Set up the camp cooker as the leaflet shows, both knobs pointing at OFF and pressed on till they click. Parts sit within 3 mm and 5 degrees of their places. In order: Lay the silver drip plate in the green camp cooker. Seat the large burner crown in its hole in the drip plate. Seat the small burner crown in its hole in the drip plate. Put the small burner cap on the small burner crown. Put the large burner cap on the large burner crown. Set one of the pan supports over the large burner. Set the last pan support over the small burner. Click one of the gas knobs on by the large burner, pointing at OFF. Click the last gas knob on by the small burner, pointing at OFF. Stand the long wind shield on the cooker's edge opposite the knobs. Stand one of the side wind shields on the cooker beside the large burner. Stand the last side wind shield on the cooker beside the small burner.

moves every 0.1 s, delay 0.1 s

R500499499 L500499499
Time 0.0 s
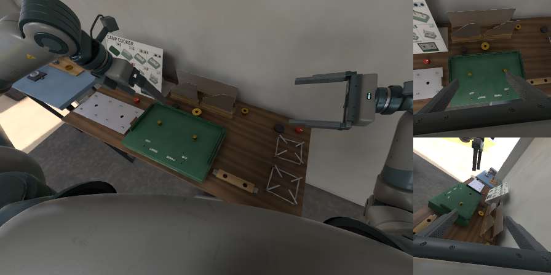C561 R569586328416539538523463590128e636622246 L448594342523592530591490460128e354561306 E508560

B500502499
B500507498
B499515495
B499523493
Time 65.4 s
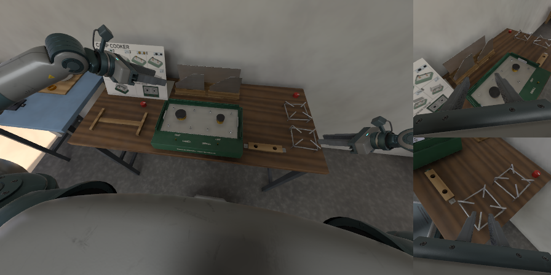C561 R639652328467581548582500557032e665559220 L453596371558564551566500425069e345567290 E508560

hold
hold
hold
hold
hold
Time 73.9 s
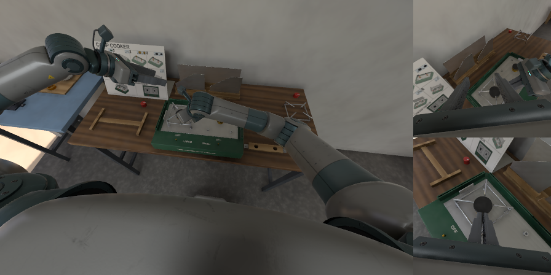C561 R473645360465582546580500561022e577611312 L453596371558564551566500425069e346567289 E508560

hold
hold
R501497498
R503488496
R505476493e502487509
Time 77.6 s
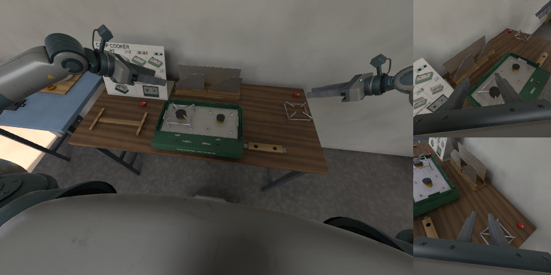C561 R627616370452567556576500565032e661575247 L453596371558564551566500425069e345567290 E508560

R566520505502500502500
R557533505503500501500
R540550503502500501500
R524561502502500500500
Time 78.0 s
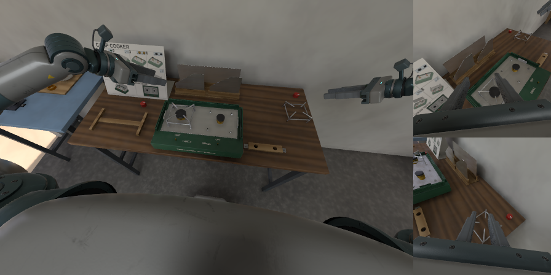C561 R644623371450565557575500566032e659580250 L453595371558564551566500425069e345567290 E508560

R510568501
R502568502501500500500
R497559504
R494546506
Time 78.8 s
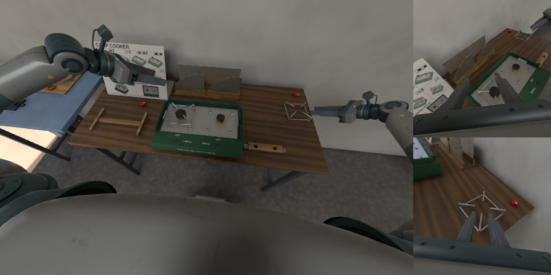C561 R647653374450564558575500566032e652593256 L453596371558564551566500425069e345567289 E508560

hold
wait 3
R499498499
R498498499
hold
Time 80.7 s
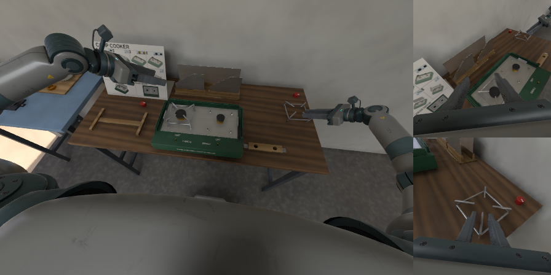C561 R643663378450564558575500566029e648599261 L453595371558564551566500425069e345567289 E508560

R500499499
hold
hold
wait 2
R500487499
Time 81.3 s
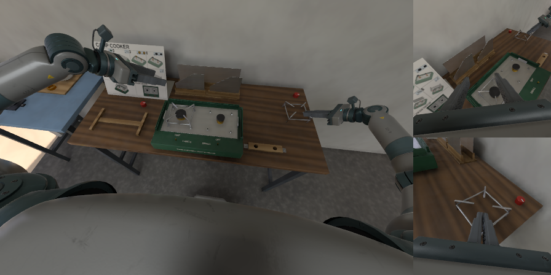C561 R643663378450564558575500566005e648599262 L453596371558564551566500425069e345567289 E508560

R499474499
R496459499500500500500
R488451496
R471455492
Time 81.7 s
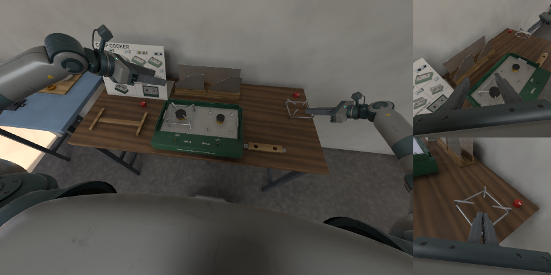C561 R642654378450565558575500566005e651594259 L453595371558564551566500425069e344567289 E508560

R452464488
R436474485501501501500
R429478483
R426480482501501501500
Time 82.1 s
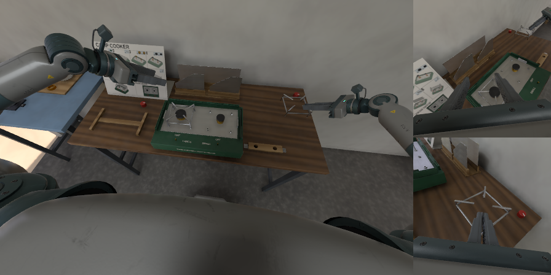C561 R626644374451565558576499565005e655589251 L453595371558564551566500425069e345567289 E508560

R425481481
R425482482
R427482482500501501500
R432484484
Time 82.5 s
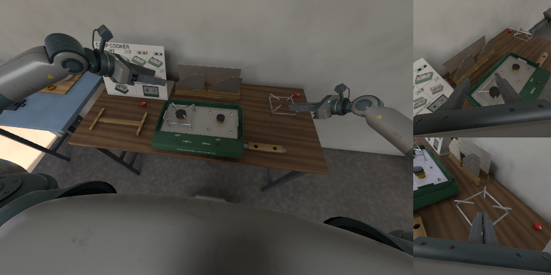C561 R604639369452565559577499564005e657586248 L453596371558564551566500425069e345567290 E508560

R438485485
R438485485
R435485485501501501500
R431484484e488516519
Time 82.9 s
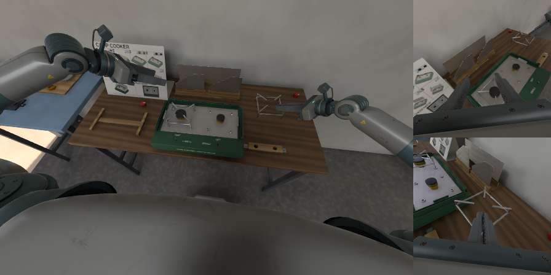C561 R584635365452565559578500563005e656588250 L453596371558564551566500425069e345567290 E508560

R429485483e484521523
R434486484e482523524
R439488485501500502500e478525525
R440489485e475526527
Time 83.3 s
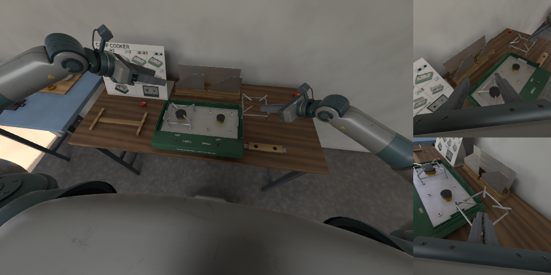C561 R563631361453565560578499562005e651595257 L453596371558564551566500425069e345567290 E508560

R437491485501501502500e470530530
R433493483
R429495483500501501500
R429501483500501501500
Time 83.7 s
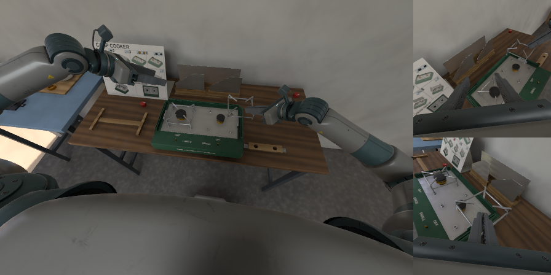C561 R540630356453564560579500562005e641605267 L453596371558564551566500425069e345567290 E508560

R433507484
R451518487e460533516
R472524491e475524502
R489521495501500500500e488514496
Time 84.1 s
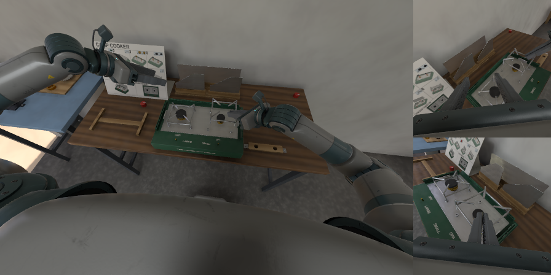C561 R526634353453565560579500561005e629616274 L453596371558564551566500425069e345567289 E508560

Re495507497
hold
hold
hold
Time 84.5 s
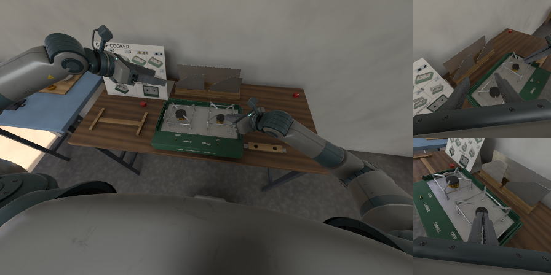C561 R525638353453564561579500561005e627618273 L453596371558564551566500425069e345567289 E508560

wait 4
R502499499
hold
R502499499500501500500
hold
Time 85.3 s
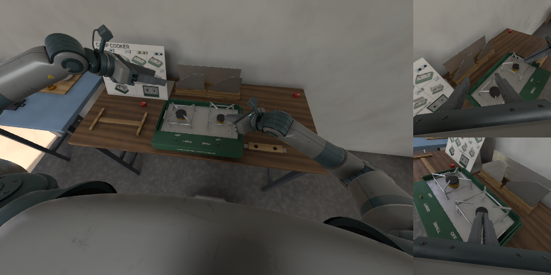C561 R525638353453564561579500561005e628618272 L453596371558564551566500425069e345567289 E508560

hold
hold
R500498498
R500502498501500501500
R500508497
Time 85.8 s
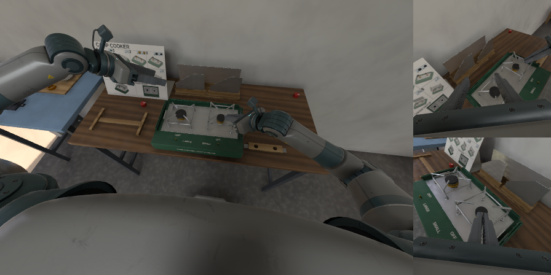C561 R525638353454565561580500560005e627619273 L453596371558564551566500425069e345567289 E508560

R500513497
R500514497501500501500
R500512498
R501511498
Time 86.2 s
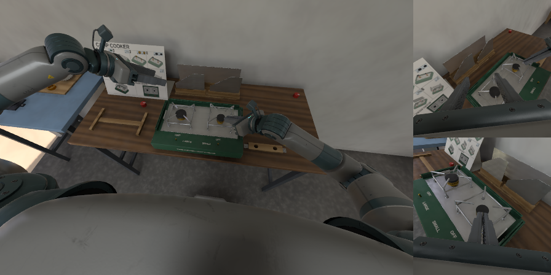C561 R525642352454564561580500560005e627621270 L453596371558564551566500425069e345567289 E508560

R501508498
R501505498
hold
hold
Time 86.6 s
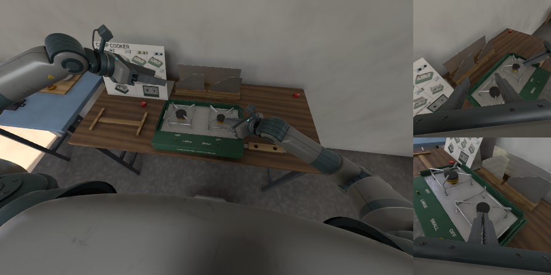C561 R525644352454564561580500560005e627622268 L453596371558564551566500425069e345567289 E508560

hold
hold
R500499499500500500518 L494507503498501503500
R501498498 L486517509495502506497
R504489495 L474531517492503510500
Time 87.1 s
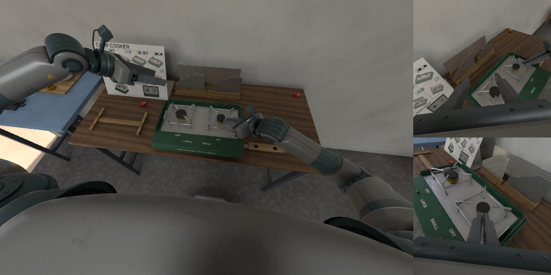C561 R525644352453564561580500560023e627622268 L452597372557565550566500425068e345567290 E508560

R508478493500500500510e510487505 L465542523490504513500
R515463494e516478509 L459549527488505515500
R522452498500501500517e520471512 L456552528487505517497e515509525
R530446504500503500500e523465512 L455553529486505518500
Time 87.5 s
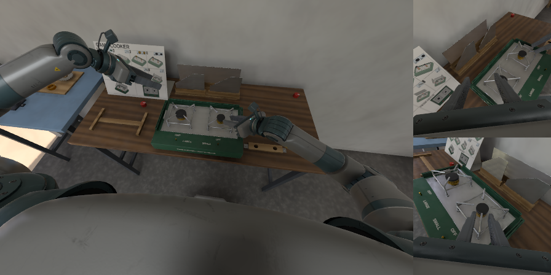C561 R528635351454564562580500560050e631617270 L440612380548579538562500421063e348570295 E508560

R537447509500504500511 L453552529487505518500
R541458509500504500500 L453553529487505519500
R543472506500503500507 L452553529487504519497
R545485502500503500500 L452552529488504519500
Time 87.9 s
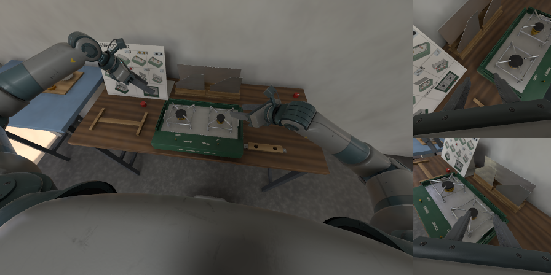C561 R540622353456564563582500557068e639606270 L426629390534591523557500418060e355573304 E508560

R546494499500503500500 L452552530488504519500
R549504498500503500500 L452551530488505520500
R549514499500503500500e528480461 L452551530488505520500
R545519501500503500500e523484464 L454552528489505519500
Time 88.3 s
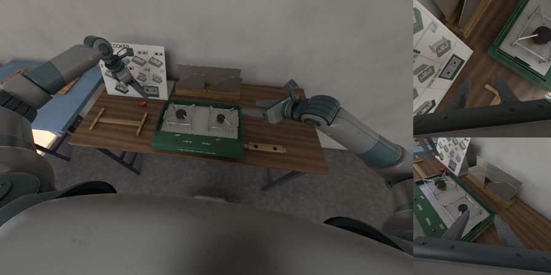C561 R552621353458564564584500554068e648599260 L412643399519598511553499415060e366577315 E508560

R536521502500503500503e516489472 L458551525491504517500
R524515502 L469547518494503513500
L482540510
L491527504
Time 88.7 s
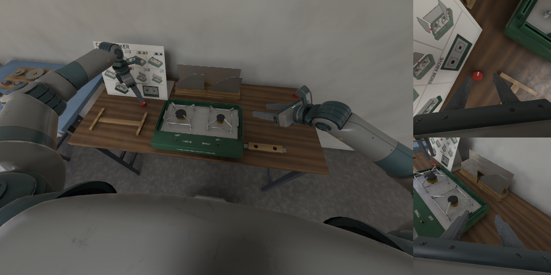C561 R563627354460564565585500552071e652596252 L400659406503600500549499413060e377581324 E508560

L496515501
hold
hold
hold
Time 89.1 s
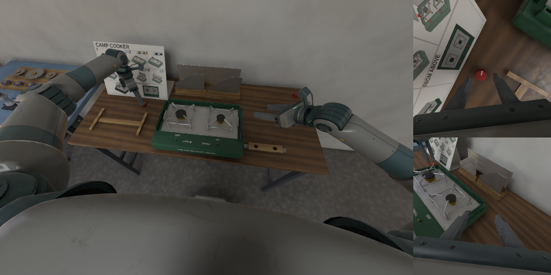C561 R564628354460564565585500552071e652596252 L399664407501600500549500413060e379583325 E508560

hold
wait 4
R499499499
hold
hold
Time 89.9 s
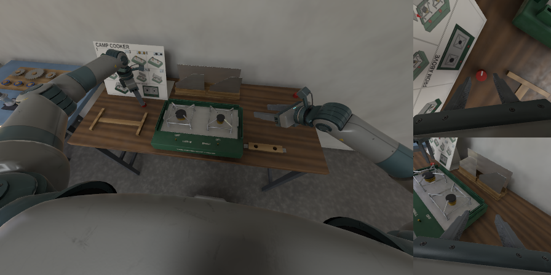C561 R563628354460564565585500552071e652596252 L399664407500600501549500413060e379583325 E508560

hold
L501508500499499500500
L501518501
L501525501
L500525500500499501500
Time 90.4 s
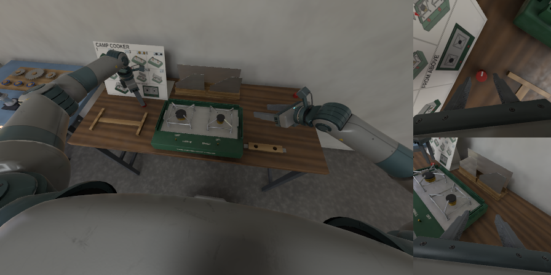C561 R563628354460564565585500552071e652596252 L399668408501600500550499413060e381585326 E508560

L500517500
hold
hold
L500500498500500500460
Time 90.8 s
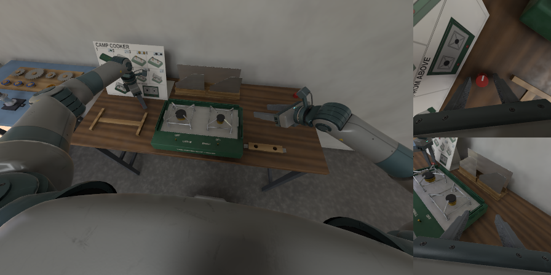C561 R563628354460564565585500552071e652596252 L399673408500600500550500414060e383587326 E508560

L500499499500500500460
L500499499500500500460
L500499499500500500490
L500499499500500500490
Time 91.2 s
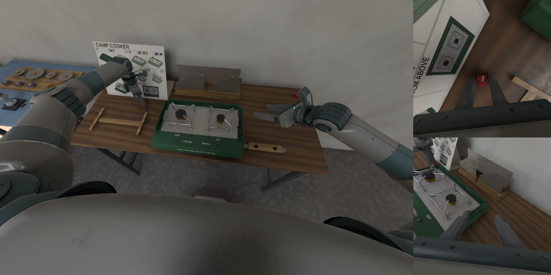C561 R563628354460564565585500552071e652596252 L399673408500600499550500414032e383587326 E508560

L500499499500500500490
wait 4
L500487499
L501475497500499500500
L508463489500495500500
L518459478500490500500
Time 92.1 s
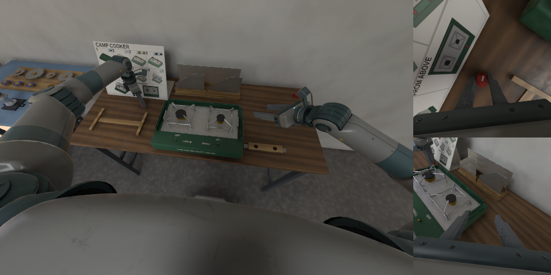C561 R563628354460564565585500552071e652596252 L399670407500600499551500414032e380584325 E508560

L529460464500484499500
L537464454500479499500
L542468448499476499500
L545470446499475499500
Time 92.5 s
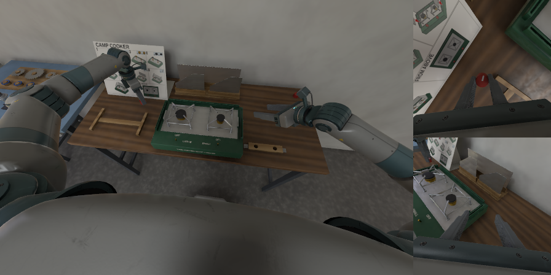C561 R563628354460564565585500552071e652596252 L408658397500600501565501424032e371581319 E508560

L546470445499474499500
L545471445499474499500
L542473448499476500500
L538475452498478500500
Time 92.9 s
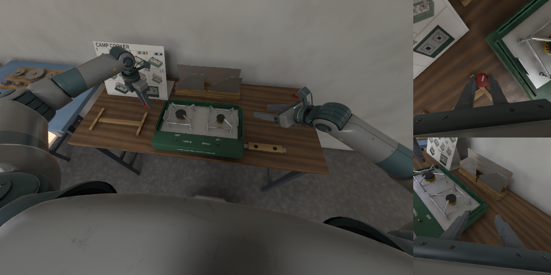C561 R563628354460564565585500552071e652596252 L422649381500600501583500444032e366580315 E508560

L538476454499478499500
L539476453499477499500
L541476450499477499500
L542477450499477500500
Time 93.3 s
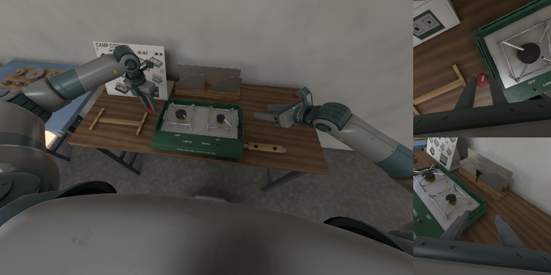C561 R563628354460564565585500552071e652596252 L433641367500600501594500465032e366580315 E508560

L539482453499478500500
L536489456499479500500
L537499455499479499500
L540508452499477499500
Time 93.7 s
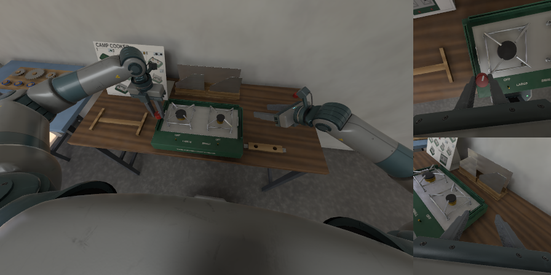C561 R563628354460564565585500552071e652596253 L445636353500600500599500488032e369583317 E508560

L542516449499476500500e523524511
L542521450499476500500e525517514
L534525459499481500500e521514511
L523525472500487500500
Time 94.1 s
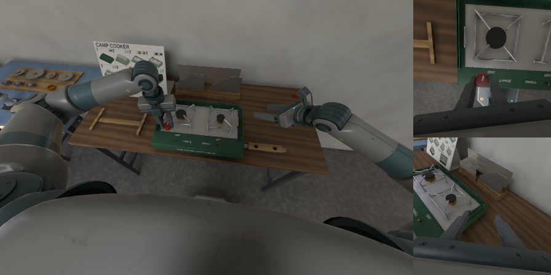C561 R563628354460564565585500552071e652596253 L458641338500600500599500513032e377589321 E508560

L512519484500493499500
L505511492
hold
L500501498
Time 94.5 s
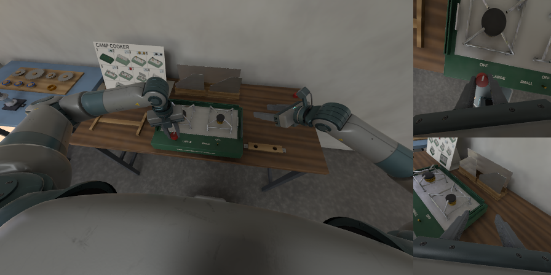C561 R563628354460564565585500552071e652596252 L462647332501600500598499521032e378592321 E508560

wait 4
L499499500
hold
hold
hold
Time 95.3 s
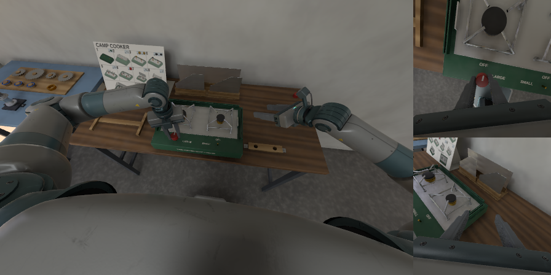C561 R563628354460564565585500552071e652596252 L462648332501600500598499521032e378592321 E508560

L498507500500499501500
L498514501
L498517500
L499516500
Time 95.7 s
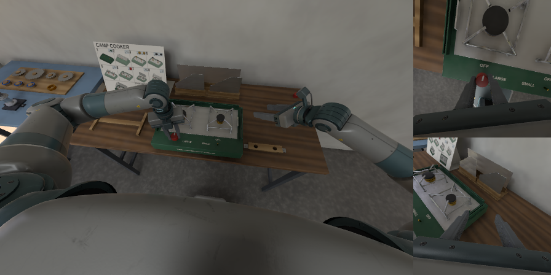C561 R563628354460564565585500552071e652596252 L461651333500600500597500522032e378593320 E508560

L499513500500500500500
L500512499
L499509499
hold
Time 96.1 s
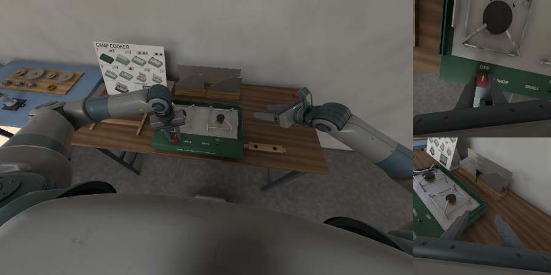C561 R563628354460564565585500552071e652596252 L461655333500600499597500522032e378595319 E508560

hold
hold
hold
L499503499
L499507499
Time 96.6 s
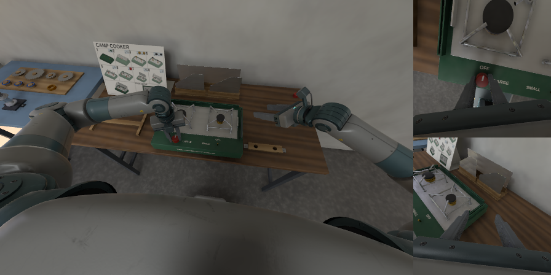C561 R563628354460564565585500552071e652596252 L461656333500600500597500522032e378595318 E508560

L499511499
L499513499
L499514499
hold
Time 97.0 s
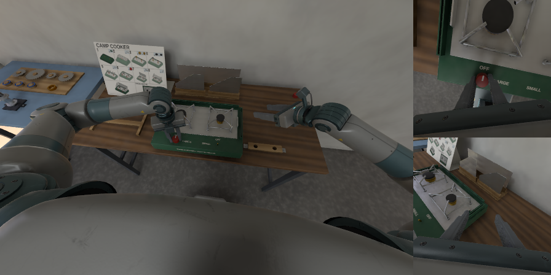C561 R563628354460564566585500552071e651596253 L461656334500600500597500522032e378596319 E508560

hold
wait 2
L499505499
L499499499
L499498499
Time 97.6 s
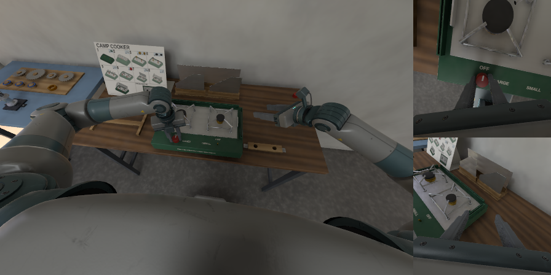C561 R563628355460564565585500552071e652597253 L461656334500600500597500522032e378596319 E508560

L499497499
hold
hold
hold
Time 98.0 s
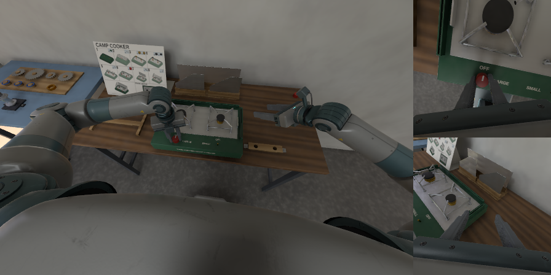C561 R563628354460564565585500552071e652596252 L461656333500600500597500522032e378596318 E508560

hold
L499497499500500500520
hold
hold
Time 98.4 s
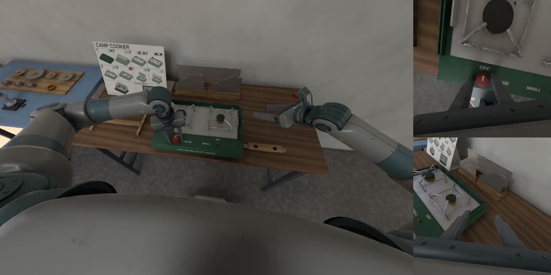C561 R563628354460564565585500552071e652596252 L461655333500600500597500522052e378595318 E508560

R499500499
L500494499
L500483499
L499469501501501500500
L498456505503502500500
